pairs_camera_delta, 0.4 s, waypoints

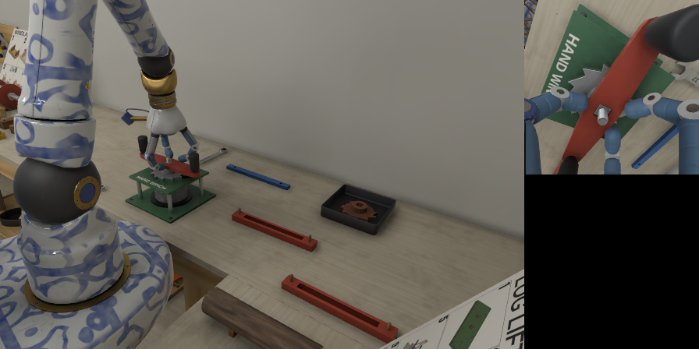R -218 -30 960, 2 85 52, 55 -44 70, 38, tips 0 -35 134, 20 12 131, -19 12 131. Base. Camera 517, 3 -89 -46

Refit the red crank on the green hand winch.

position x=+0 y=-1 z=-1 rotation rx=-0.1 ry=+0.0 rz=+0.0 grip=+6 thumb thumb_x=+0 thumb_y=-5 thumb_z=+4 index index_x=+3 index_y=+1 index_z=+0 middle middle_x=-3 middle_y=+1 middle_z=+0 | base forward=+0 left=+0 turn_left=+0.0
